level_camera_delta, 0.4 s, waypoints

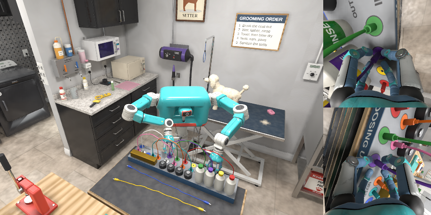R 46 946 1035, 4 76 -65, -69 -45 -57, 30, tips 0 -22 123, 21 0 123, 0 21 123, -22 0 124. L 318 943 868, -20 94 -29, -14 26 95, 28, tips 0 20 123, 21 0 123, 0 -21 123, -20 0 123. Base. Camera 1923, 0 48 88, 100 1 0

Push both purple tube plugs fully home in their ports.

R500482496528500503499t500500500i500500500m500500500r500500500 L500485501500500502501t500500500i500500500m500500500r500500500
